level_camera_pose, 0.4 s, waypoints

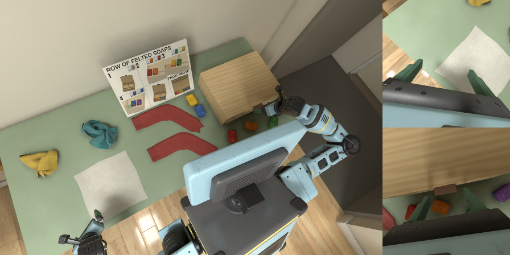R 469 905 410, -19 91 36, 88 0 47, 80. L -336 930 -144, -44 86 26, 51 0 86, 110. Base. Camera 1868, 10 95 30, 99 -10 0
R617726352481591536588500547080 L416733214456586526551500586110 B500500500

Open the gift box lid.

R616733355481591536588500547080
